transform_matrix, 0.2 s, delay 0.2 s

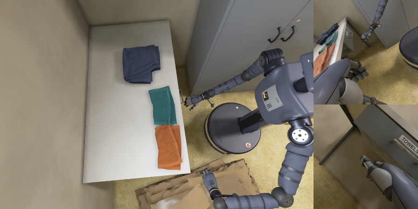R 478 -198 539, 59 6 -80, 77 23 59, 0, tips 64 96 79, 23 80 105, 5 84 111, -13 79 106, -31 69 91. L 489 385 769, 0 -11 -99, -3 99 -11, 52, tips 15 -13 125, 21 -80 125, 4 -81 126, -12 -81 121, -28 -83 110. Base. Camera 790 277 2025, -2 -33 -94, -99 13 -2
right matrix: -0.220 0.775 0.593 0.478 0.971 0.230 0.061 -0.198 -0.089 0.589 -0.803 0.539; gripper: 0.000; thumb: 0.064 0.096 0.079; index: 0.023 0.080 0.105; middle: 0.005 0.084 0.111; ring: -0.013 0.079 0.106; little: -0.031 0.069 0.091
left matrix: -1.000 -0.029 -0.002 0.489 -0.029 0.994 -0.105 0.385 0.005 -0.105 -0.994 0.769; gripper: 0.052; thumb: 0.015 -0.013 0.125; index: 0.021 -0.080 0.125; middle: 0.004 -0.081 0.126; ring: -0.012 -0.081 0.121; little: -0.028 -0.083 0.110
base: 0.000 0.000 0.000

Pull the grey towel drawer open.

right matrix: -0.220 0.775 0.592 0.479 0.971 0.230 0.060 -0.197 -0.090 0.589 -0.803 0.539; ring: -0.013 0.078 0.106
left matrix: -1.000 -0.030 -0.001 0.488 -0.030 0.994 -0.106 0.387 0.004 -0.106 -0.994 0.768; middle: 0.004 -0.080 0.125; ring: -0.013 -0.081 0.121; little: -0.027 -0.083 0.110
base: 0.000 0.000 -0.029
